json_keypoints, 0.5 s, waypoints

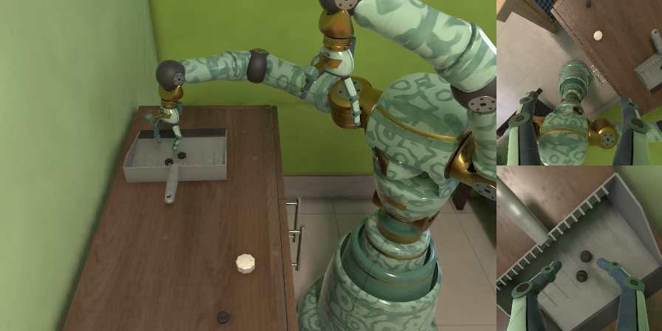R 381 -470 76, 26 5 -97, 17 -98 0, 37, tips 0 -24 96, 0 24 97. L 355 -43 366, 0 0 -100, 0 -100 0, 83, tips 0 50 96, 0 -49 97. Camera 830 263 725, -53 -54 -65, -71 71 -1
{"right": {"points": [350.2, -475.4, 192.1, 375.9, -441.6, 76.2, 385.8, -497.9, 76.1], "thumb": [0.0, -24.1, 96.3], "index": [0.0, 24.0, 96.5]}, "left": {"points": [355.7, -42.9, 485.5, 355.4, -94.2, 365.4, 355.5, 9.0, 365.7], "thumb": [0.0, 49.7, 96.4], "index": [0.0, -49.3, 96.7]}}

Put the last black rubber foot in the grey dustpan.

{"right": {"points": [396.5, -373.3, 216.1, 422.0, -339.2, 100.2, 432.1, -396.2, 100.1], "thumb": [0.0, -24.4, 96.3], "index": [0.0, 24.6, 96.6]}, "left": {"points": [356.2, -42.6, 485.3, 355.9, -94.0, 365.2, 356.0, 9.2, 365.4]}}
